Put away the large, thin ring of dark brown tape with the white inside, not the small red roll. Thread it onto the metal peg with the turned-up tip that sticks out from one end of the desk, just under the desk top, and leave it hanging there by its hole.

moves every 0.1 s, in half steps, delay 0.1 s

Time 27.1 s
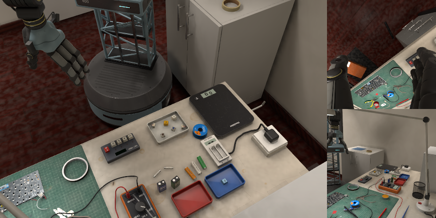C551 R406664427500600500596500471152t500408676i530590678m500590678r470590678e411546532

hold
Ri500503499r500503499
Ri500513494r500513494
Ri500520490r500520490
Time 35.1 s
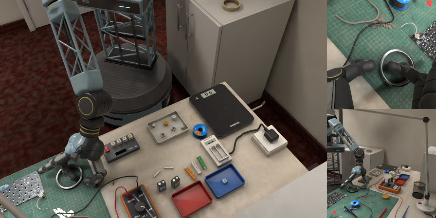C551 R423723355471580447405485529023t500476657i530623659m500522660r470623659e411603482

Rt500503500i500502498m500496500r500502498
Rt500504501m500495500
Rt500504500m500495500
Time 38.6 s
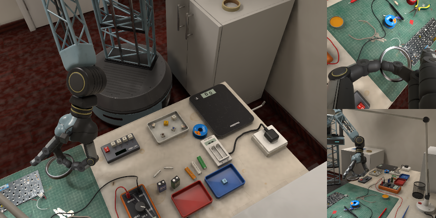C551 R423698355471580447405485529000t500486658i530601674m500508660r470597675e412578482

hold
hold
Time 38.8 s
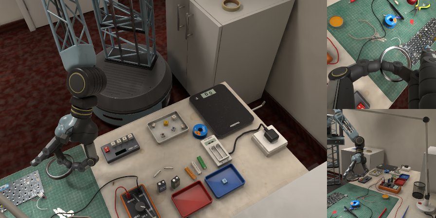C551 R423698355471580447405485529000t500486658i530601674m500508660r470596676e412578482

R512496507501498503500
R531492519501494506500t500503498m500494497r500499501
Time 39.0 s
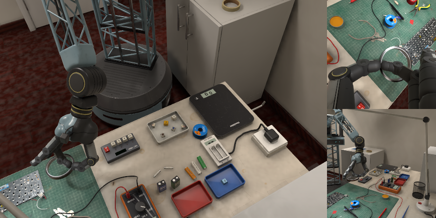C551 R423698355471580447405484528000t500486658i530601674m500508660r470596676e412577482

R561484538503488511500i500507496r500499500
R586482555504482517500i500508495r500501499
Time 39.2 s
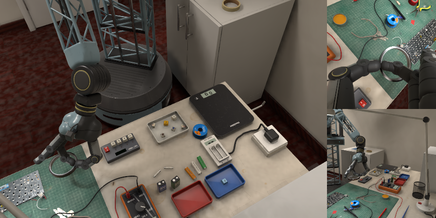C551 R429697359471579446405481525000t500486658i530602674m500508661r470595676e416574484

R605480565505478522500r500503499
R617478570506476525500i500505496r500504498
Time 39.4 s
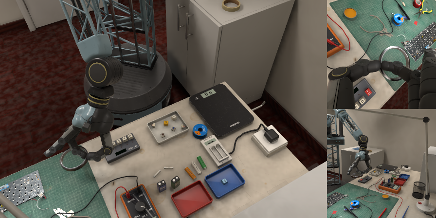C551 R439695365469578445405474517000t500486658i530606672m500508661r470597675e422569486

R621478570506478525500i500505497r500503499
R622480573507478523500i500504497r500501499
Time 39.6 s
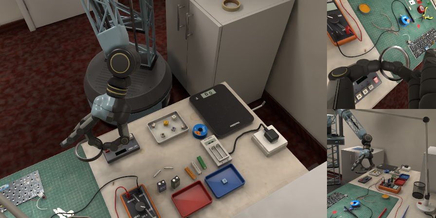C551 R452692372467576444407465508000t500486658i530606672m500508661r470599674e430566488

R622482573507476523500t500504498i500503498m500493496r500499501
R621484575507476523500m500492495r500497501
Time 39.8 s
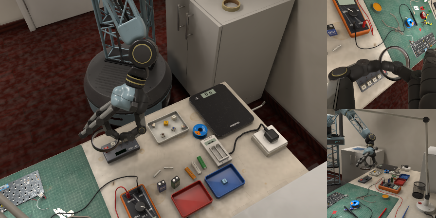C551 R464690380466574443409458499000t500486658i530606671m500508661r470599674e437563491

R622486573506478525500i500502499m500493496r500496502
R621488575506478525500t500503498m500494496r500498501
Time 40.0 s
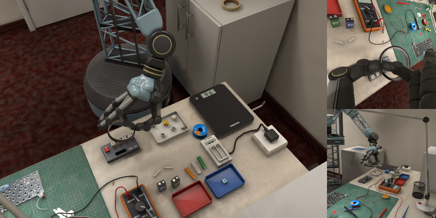C551 R477689387464572441414450491000t500486658i530607671m500508661r470596675e445561493

R620490577506478525500m500493496
R620490577507478523500t500502498i500502498m500495497r500502499
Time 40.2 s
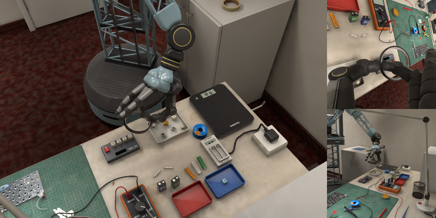C551 R489688395463570439419443483000t500486658i530608670m500508661r470596676e453561496

R619494578507478523500i500503498r500504498e581502529
R617496577504478524500t500502499i500502498r500506497
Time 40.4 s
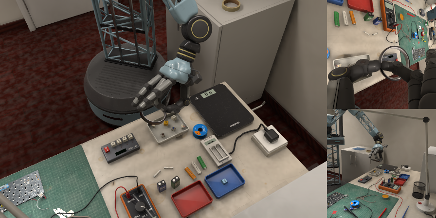C551 R501687403462569438426437476000t500486658i530609669m500508661r470597675e461561499

R617498580504478524500r500506497
R617502580504478524500i500501499
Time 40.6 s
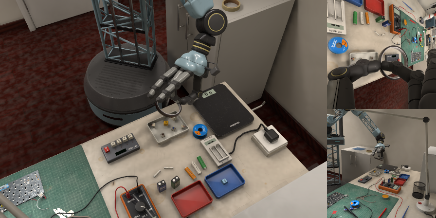C551 R514687411462566436434432469000t500486658i530609669m500508661r470601673e469562502

R615506581506478525500i500497501r500503498
R616510582506476525500
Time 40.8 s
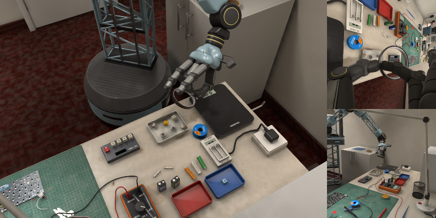C551 R525687419461564434443427463000t500486658i530609669m500508661r470603672e477564505

R615512581504476524500i500496502
R614518582503476525500i500497502
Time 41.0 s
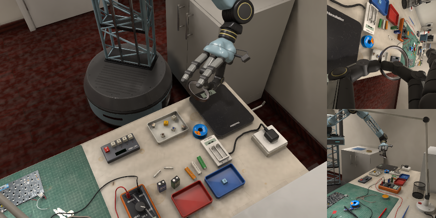C551 R537688428461562432453423457000t500486658i530606670m500508661r470604671e485567508

R612524581503476525500t500503498i500496502m500494496r500498501
R611530583503476525500t500502499i500497502m500495497r500499501
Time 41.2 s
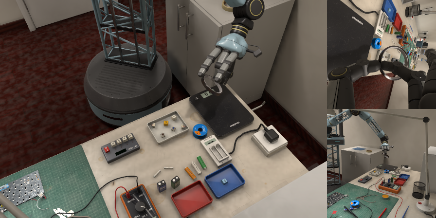C551 R549691436462559429464420452000t500486658i530604671m500508661r470604671e494572512

R608536581503476525500t500503499r500499501
R606544580503476525500i500497502m500494496r500497502
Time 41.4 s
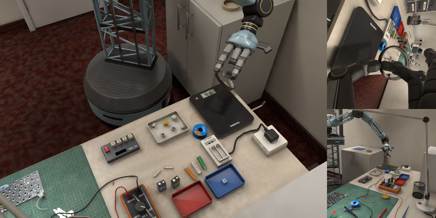C551 R560694444462557427476418449000t500486658i530603672m500508661r470603672e502578516

R601554577503474525500t500504498i500495502m500493495r500495503
R597564575503472525500i500495503m500492495r500495503
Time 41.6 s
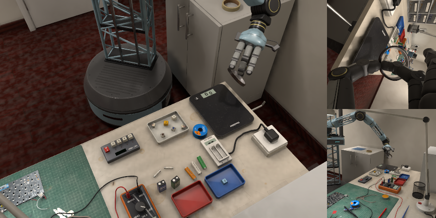C551 R571699452464554424488417446000t500486658i530600674m500508660r470601673e510585520

R592576569502472527500t500505497i500495502m500491494r500496502
R583588563502472527500e572596554
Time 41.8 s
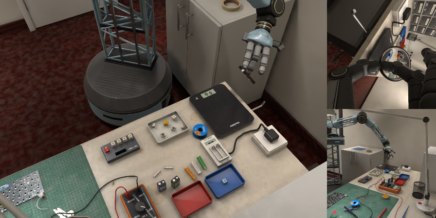C551 R581707459466552421502417444000t500486658i530598675m500508660r470598675e518594525

R572602554501472524500i500497501m500490494r500498501e565600554
R561608545502472523500r500498501e551602546
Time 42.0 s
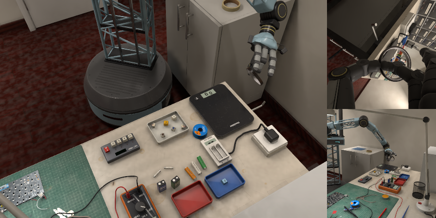C551 R589717465469549419515418445000t500486658i530595676m500508660r470597676e525605531

R544602532502476520500
R529586518500482514500
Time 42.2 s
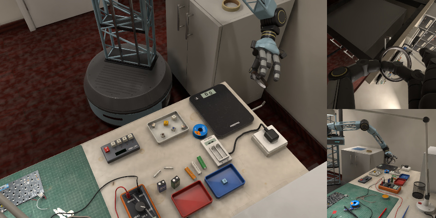C551 R594728469472548417527420446000t500486658i530595676m500507660r470596676e529616535

R516558508499486509500
R508536503501492506500
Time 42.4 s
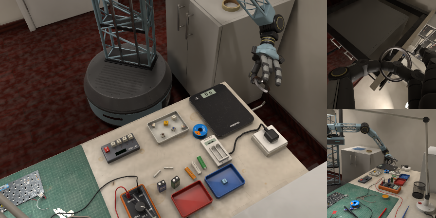C551 R596735470474546415532421447000t500486658i530595676m500507660r470596676e531623537

R502516501502496501500
Rt500504498m500493496r500499500
